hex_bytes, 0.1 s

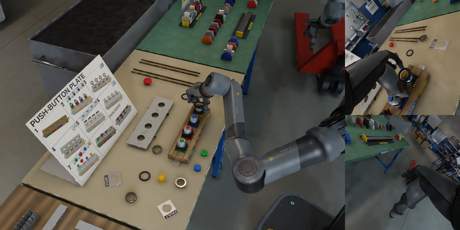R 664 838 1353, 0 100 0, 12 0 99, 96, tips 17 -13 122, 29 106 123, 6 107 125, -18 107 121. L 106 916 978, 0 100 0, 62 0 -79, 21, tips 16 -20 108, 26 -71 110, 6 -45 64, -14 -42 56. Base. Camera 991, 0 71 71, 100 0 0

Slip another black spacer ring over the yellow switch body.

800800800800800800000800800800800800800800800800800800800802801811800800800EE3800800800800800800800800800800800800800800800
